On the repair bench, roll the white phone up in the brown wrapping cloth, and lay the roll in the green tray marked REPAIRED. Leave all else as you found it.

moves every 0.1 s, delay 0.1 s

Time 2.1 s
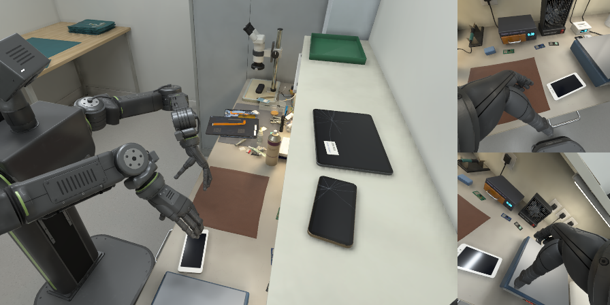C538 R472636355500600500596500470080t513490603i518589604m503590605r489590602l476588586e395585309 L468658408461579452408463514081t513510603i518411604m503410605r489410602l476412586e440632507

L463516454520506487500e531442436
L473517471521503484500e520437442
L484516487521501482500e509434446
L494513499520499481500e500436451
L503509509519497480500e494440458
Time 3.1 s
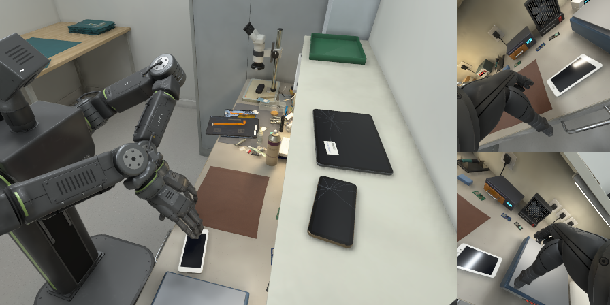C538 R472636355500600500596500470080t513490603i518589604m503590605r489590602l476588586e395585309 L461667399498600496400498504081t513510603i518411604m503410605r489410602l476412586e449590469

L504498505503498496500
hold
L500499501
hold
hold
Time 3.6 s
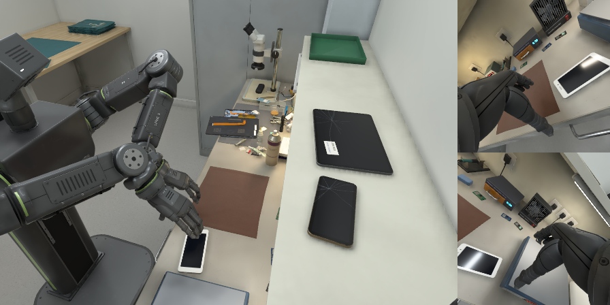C538 R472636355500600500596500470080t513490603i518589604m503590605r489590602l476588586e395585309 L463667401503600500400503502081t513510603i518411604m503410605r489410602l476412586e448586466

hold
hold
L498499501
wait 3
R499500499 L499500499
R496502496501499499500 L500500495
R492507491502497498500 L502501489499501500500e499497488
R484514482503493496500 L506501478498501500500e498494478
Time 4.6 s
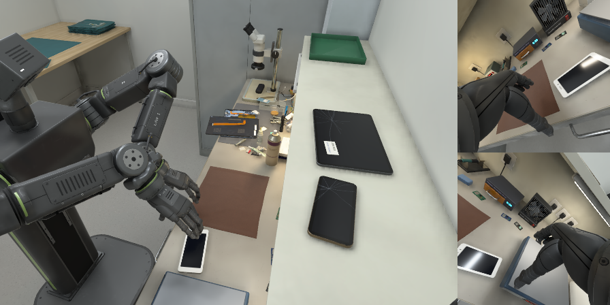C538 R472636355500600500596500471080t513490603i518589604m503590605r489590602l476588586e395585309 L463667400502600500400502502081t513510603i518411604m503410605r489410602l476412586e448586466

R476522472505489495500 L511502467497500500500e499497470
R468529463507485493500 L515503455496500501500e502504464
R463534457508483493500 L518505447495500501500e505512460
R461537455509482492500 L519509444494501501500e509524460
R460537455509482492500 L519515446494501501500e510530461
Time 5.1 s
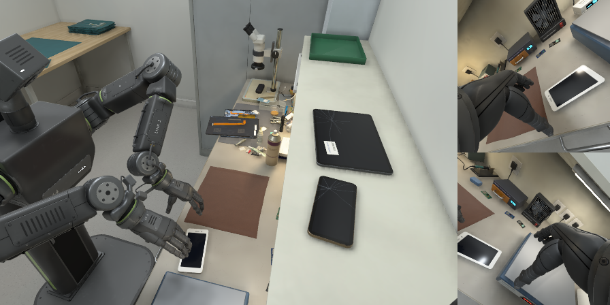C538 R464645345507600507599494484080t513490603i518589604m503590605r489590602l476588586e381594294 L467668388501600497400501502081t513510603i518411604m503410605r489410602l476412586e448586455

R462536457508482492500 L514526459
R465532461507484492500 L509534474e511536476
R473526469506488494500 L504533488e510533486
R480517479504491496500 L501527496e507524492
R489510488 L500516500
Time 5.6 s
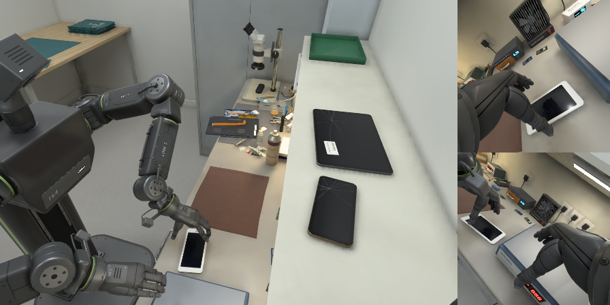C538 R450658328514597520599485506080t513490603i518589604m503590605r489590602l476588586e355612282 L473678372500600492400500503081t513510603i518411604m503410605r489410602l476412586e452597443

L499508501
hold
hold
hold
hold
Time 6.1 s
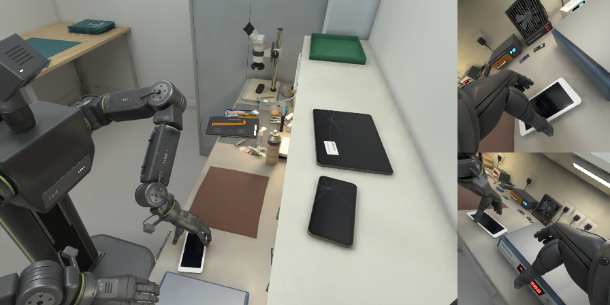C538 R447661325514596523598483510080t513490603i518589604m503590605r489590602l476588586e350615282 L473682372500600492400501503081t513510603i518411604m503410605r489410602l476412586e453600442

hold
R499499502
R499498503 L500499502
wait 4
L501505501500502500500
L502511502500504500500e505514504
L502517502499505500500e508523508
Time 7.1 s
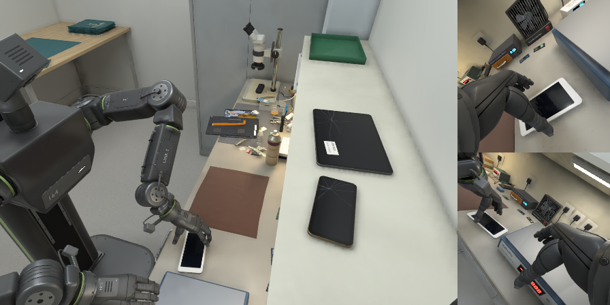C538 R447661326514596523598483510080t513490603i518589604m503590605r489590602l476588586e350615282 L473682372500600492400501503081t513510603i518411604m503410605r489410602l476412586e453601443

L502520502e508526507
L501520502e506524503
L500518502500501500500e505522502
L500512501
hold
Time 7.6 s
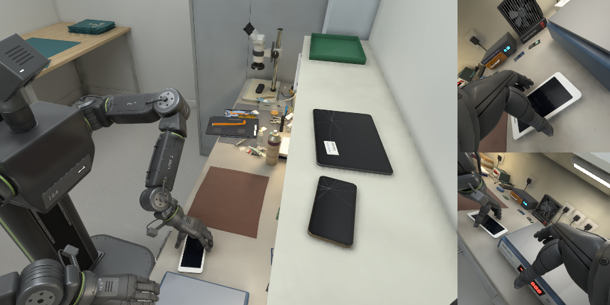C538 R447661326514596523598483510080t513490603i518589604m503590605r489590602l476588586e350615282 L474689372500600491400500508081t513510603i518411604m503410605r489410602l476412586e455609445

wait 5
L499501501
hold
hold
hold
Lt500496501i500505501m500506500r500505500l500503502
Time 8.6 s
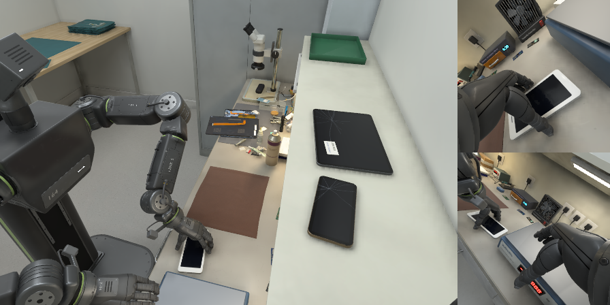C538 R447661326514596523598483510080t513490603i518589604m503590605r489590602l476588586e350615282 L474691372500600491400501508081t513510603i518411604m503410605r489410602l476412586e456611445

hold
Li500506501r500505500l500503502
Lt500494500i500505500m500507501r500505500l500504502
Lt500494500i500505500m500507501r500505500
L499502501t500495500i500499500r500505500l500503502
Lt499500500m500506501r500505500
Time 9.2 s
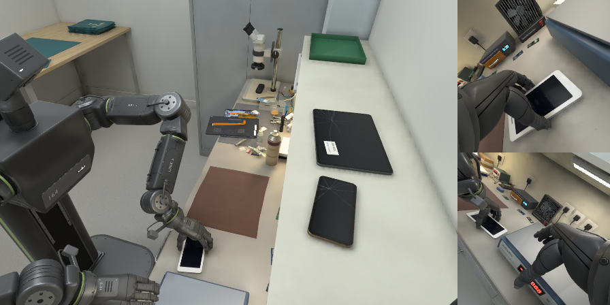C538 R447661326514596523598483510080t513490603i518589604m503590605r489590602l476588586e350615282 L474691372500600491400501508073t513502604i518420605m503415605r490419602l476418589e456611445

Lm500506501r500501500l501503501
Lm500506501l501505502
Lt500499500l500506501
L498503501l500505501
Ll500505500
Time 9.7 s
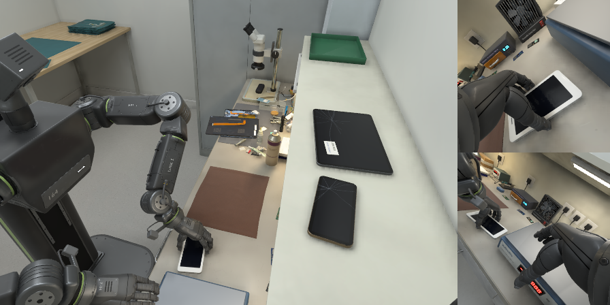C538 R447661326514596523598483510080t513490603i518589604m503590605r489590602l476588586e350615282 L474691372501600491400501508075t513503604i518417605m504415605r489420602l477427592e456611445

Ll500505500
Lt500493501i500502500m500503501r500501500l499492498
Lt500484501i500507501m500505501r500502500
Lt501476501i500510502m500508501r500503500
Lt501476500i500510502
Li500510501m500509501r500504501l501500500
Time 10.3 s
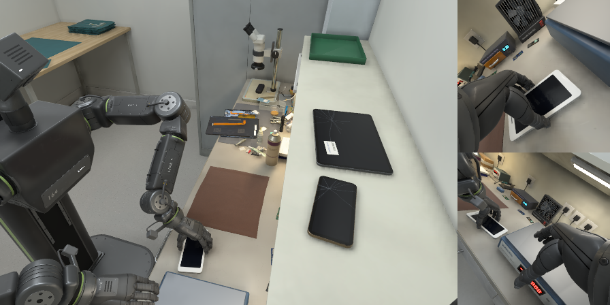C538 R447660326514596523598483510080t513490603i518589604m503590605r489590602l476588586e351615282 L474691372500600491400501508069t513499605i518419606m504416605r489419602l476421590e456611445

Li499512501m500507501r500506501
hold
L499503501m500506501r501505500
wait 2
L499495501500500500500
L499491501500501501500
L500485502499505501500
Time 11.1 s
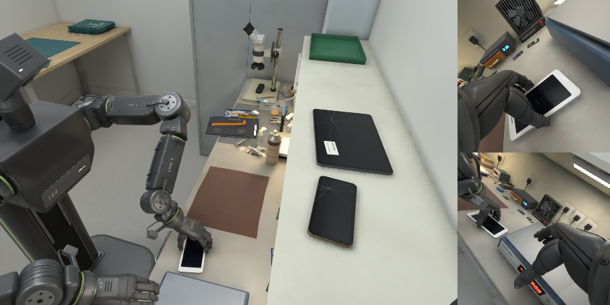C538 R447661326514596523598483510080t513490603i518589604m503590605r489590602l476588586e351615282 L474691372500600492400501508068t513498605i517419606m504418605r489419602l477421590e456611445

L502481504499510500500
L503482506499516500500
L505486507500520500500t499479499i500512501m500504500r500505501
L506490508500523500500e501493525
L506493508500525500500e500493524
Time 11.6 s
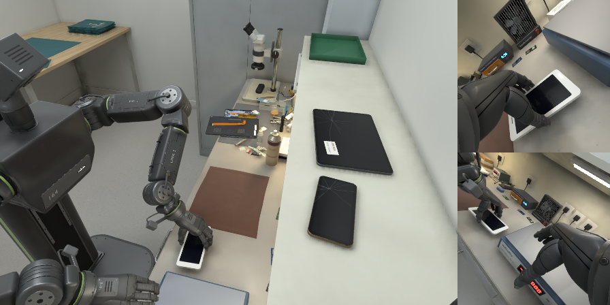C538 R447660326514596523598483510080t513490603i518589604m503590605r489590602l476588586e350615282 L475685373499600491402501522067t513499605i517419606m504419606r489419602l477421590e456608451

L506495508500526500500e500495523
L506496508499526500500e500497522
L506497508499525500500e499496520
L506499509499525500500
L505499508500525500500e499499517
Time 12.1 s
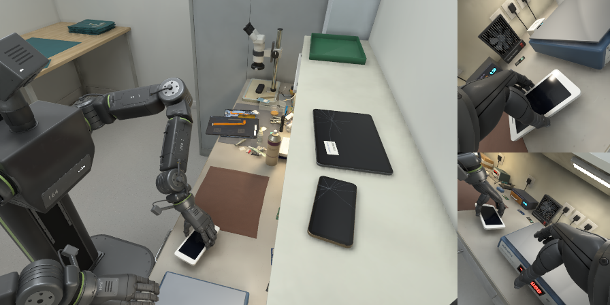C538 R447660326514596523598483510080t513490603i518589604m503590605r489590602l476588586e350615282 L477684376496600492415501553067t513499605i517419606m503419606r489419602l477421590e456605460

R499499501 L506498508500525500500e500504517
L506497508500525500500e501509517
L506498508499526500500e501511516
L506498508499526499500
L506498508499526499500
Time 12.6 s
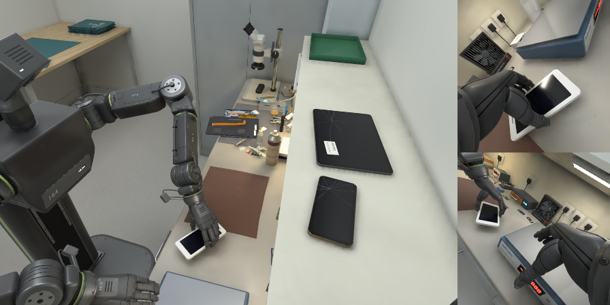C538 R447661326514596523598483510080t513490603i518589604m503590605r489590602l476588586e350615282 L479683379493600494438500578067t513499605i517419606m503419606r489419602l477421590e456607466

L507497507499525499500
L506497507499525499500
L506498508499526500500
L505498508500526500500
L505499508500526500500
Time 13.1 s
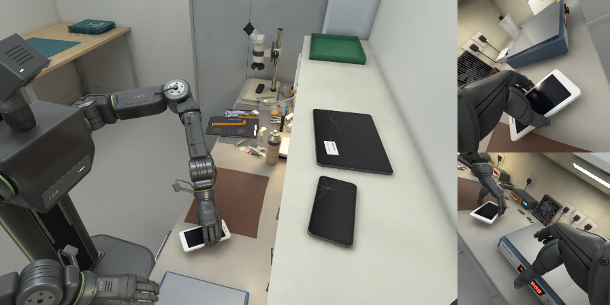C538 R447661326514596523598483510080t513490603i518589604m503590605r489590602l476588586e350615282 L482683381492600496467501594067t513499605i517419606m503419606r489419602l477421590e456613471

L505498508499526500500
L505498508499526500500
L505498508499526500500e502518491
L504498507499525500500
L504498506499523499500
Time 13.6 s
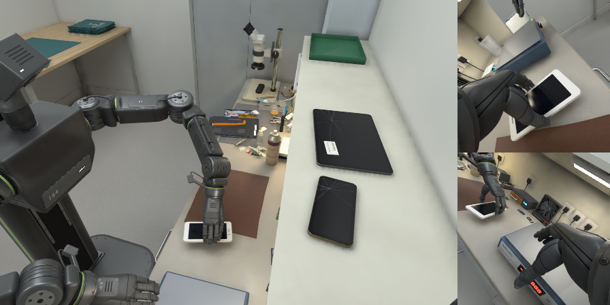C538 R447661326514596523598483510080t513490603i518589604m503590605r489590602l476588586e350615282 L484683384490600499501501600067t513499605i517419606m503419606r489419602l477421590e457624472

L503498505499518499500
L502498504500513500500
L501499502500507500500t498479499i501512501r501504500
L500499502
hold
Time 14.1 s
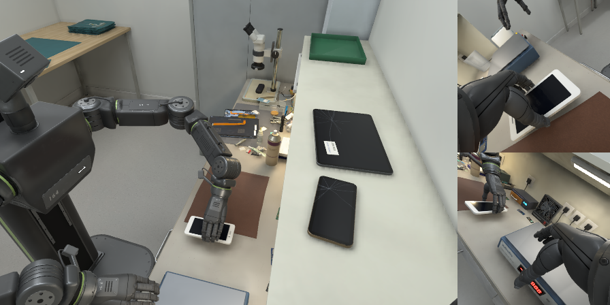C538 R447661326514596523598483510080t513490603i518589604m503590605r489590602l476588586e350616282 L486682386491600500525502597067t512499605i518419606m503419606r489419602l477421590e457627468

hold
Lt501479499i500511501r500505501 B500501500
B500508499
B501521499
R500499503500500500500 B502537498
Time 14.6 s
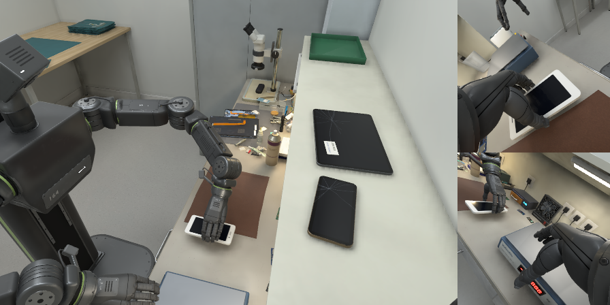C538 R447661326514596523598483510080t513490603i518589604m503590605r489590602l476588586e350616283 L486683386491600501525502597067t511499605i518420606m504419605r489419602l477421590e457627469

Lt502479499i499511501r501504500 B502550497
B503558496
B503562496
B503561496
Li500512501r500505501 B502555496
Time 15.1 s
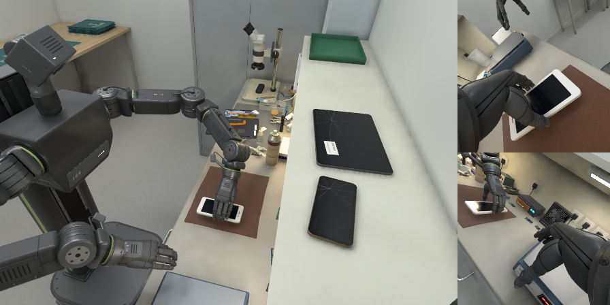C538 R455660349515596522598483509080t513490603i518589604m503590605r489590602l476588586e358616306 L495683409491600500526502596067t513498605i518419606m504418605r490419602l477421590e467627491

B502545497
B501532498
B501517499
hold
Lr500504500
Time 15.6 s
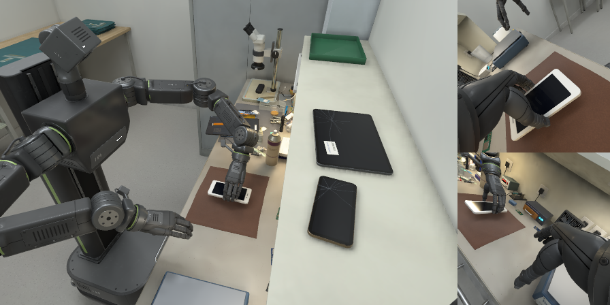C538 R462660368515596522598483508080t513490603i518589604m503590605r489590602l476588586e363616325 L502683428490600500527502596067t513499605i518419606m504419605r489419603l477421590e474627509

hold
hold
hold
L499503501
L498508499500500499500
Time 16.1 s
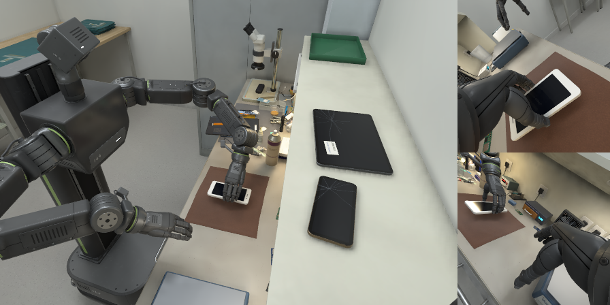C538 R462661367515596523598483508080t513490603i518589604m503590605r489590602l476588586e363616325 L501683427491600501527502596067t513498605i518419606m504418605r489419602l477421590e474627509

L498514499
L499517500
L499517501
L499514501
L499509500
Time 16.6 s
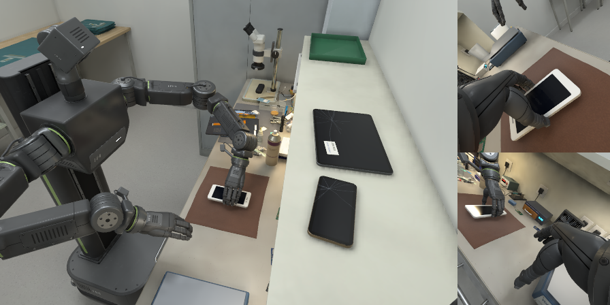C538 R462661367515596523598483508080t513490603i518589604m503590605r489590602l476588586e363616325 L501688426491600501527502596067t513498605i518419606m504418605r489419602l477421590e474630508

L499504500
hold
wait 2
Lt500490501i500506501m500502500r500502500
Lt499500500i500501500m500500501r500500501
L499499501t500501500i500499500m500499500r500499500l500499500
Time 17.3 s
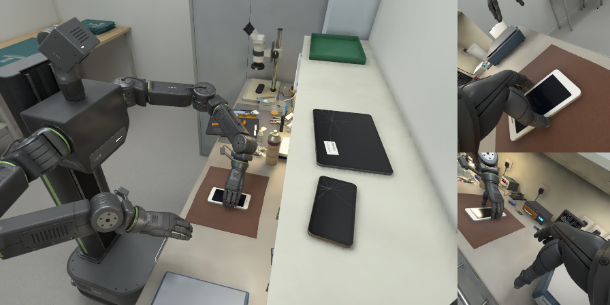C538 R462661367515596523598483508080t513490603i518589604m503590605r489590602l476588586e363616325 L501690426491600501527502596068t513499605i518419606m504418605r489419602l477421590e474631508

Lt500501500i500498500m500498500r500498500
Lt500501500i500497500m500497499r500497500l500497499
Lt500502500i500497500m500497500r500497500l500497499
Lt500509499i500495499m500494500r500494500l500493496
Ll500493496
Lr500496500
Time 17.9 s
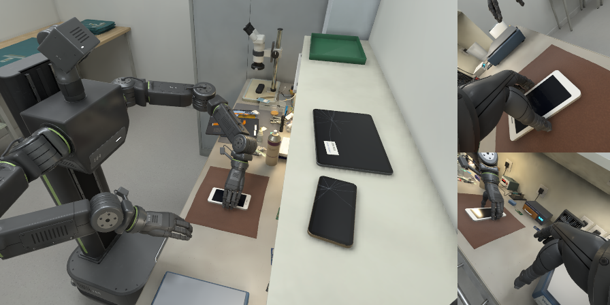C538 R461661367515596523598483508080t513490603i518589604m503590605r489590602l476588586e363616325 L501690426491600501527502596081t512507604i518413605m504412606r489413603l477417588e474631508

Ll499496498
Li500499500
hold
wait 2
L499497501
L499494501
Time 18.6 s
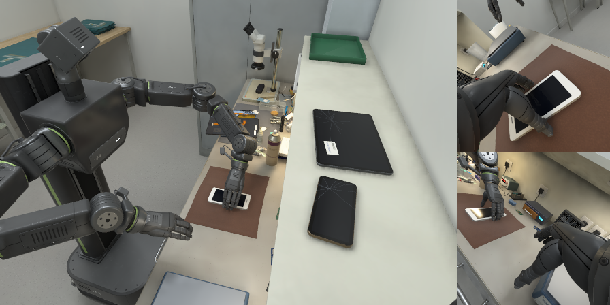C538 R462661367515596523598483508080t513490603i518589604m503590605r489590602l476588586e363616325 L501690426491600501527502596081t512510603i518412605m504411606r489410603l476412586e474631508

L499487501
L499479500
L499475500
L499477500e502487498
L499483500
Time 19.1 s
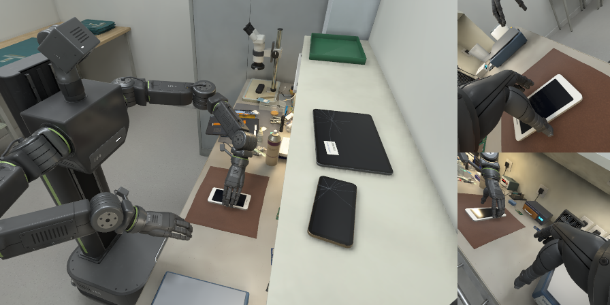C538 R462661367515596523598483508080t513490603i518589604m503590605r489590602l476588586e363616325 L501685426492600501527502596081t512510603i518412605m504411606r489410603l476412586e474629509

hold
hold
hold
hold
hold
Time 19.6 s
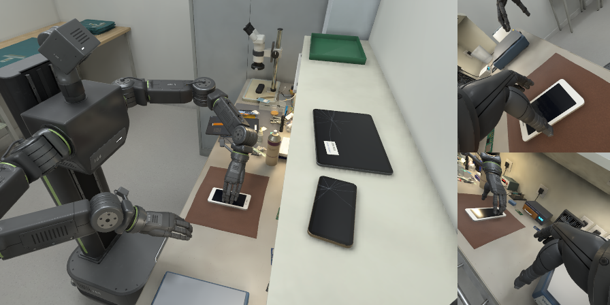C538 R461661367515596523598483508080t513490603i518589604m503590605r489590602l476588586e363616325 L501681426491600501527502596081t512510603i518412605m504411606r489410603l476412586e474626509

hold
hold
hold
L499500500
hold
hold
L499499501
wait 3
Li499499499m500505500r500501500
Li497499499m500526496r500518500l500507503
Li496498499m501545479r501542489l503531505
Li496497499m501543465r502552465l506551488
Li498497499m500525464r502534457l505545465
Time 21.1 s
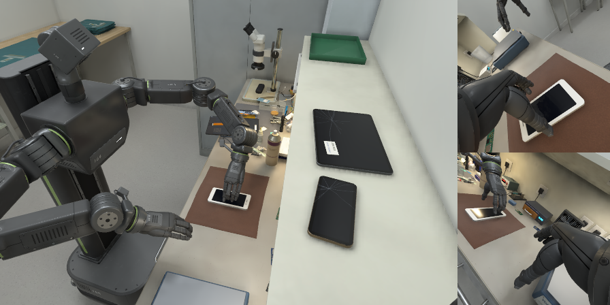C538 R462661367515596523598483508080t513490603i518589604m503590605r489590602l476588586e363616325 L501681426491600501527502596072t512510603i515414605m505439600r489432602l477424590e474626509

Lm500508481r502513469l504522461
Lm501502494r501502488l501504478
Lm501500496r500500497l500499492
Lr500500496
Ri499500500m500494500r500499500 Lm500500497r500499497
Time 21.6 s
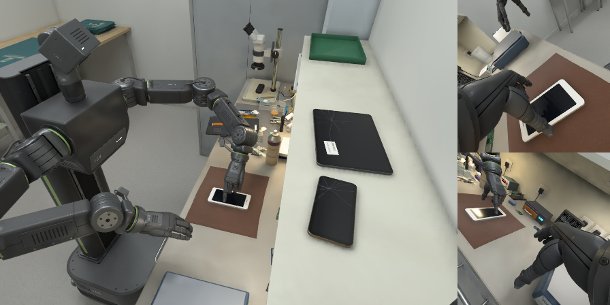C538 R462661367515596523598483508080t513490603i518589604m503590605r489590602l476588586e363616325 L501681426491600501527502596061t513510603i513411604m505463566r492467559l482468552e474626509

Ri498500500m500472495r500483501l501493503 Lr500500498l500500499
Ri496500500m501453477r501456489l503469505 Lr500500499
Ri496500500m502458464r502448464l506449488
Rm502477467r502465456l505455464
Rm501493482r501488469l504479461
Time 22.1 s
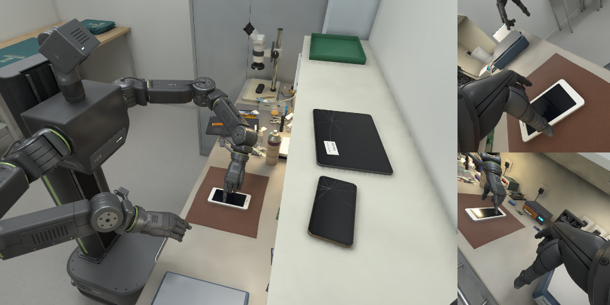C538 R462661367515596523598483508064t513490603i514589604m504543584r490545590l478554590e363616325 L501681426491600501527502596061t512510603i513411604m505463563r492466556l482467550e474626509

Rl501497477
Rm500500495l500501493
R499500502t500502501i500497501r500500496l500500498 Lt500498501i499503501
R501502506t500508501i500492501 L500499499500498500500t500492501i499508501
R503507512500501501500t500511501i500488501l500500499 L501500497500495500500t500488501i499512501
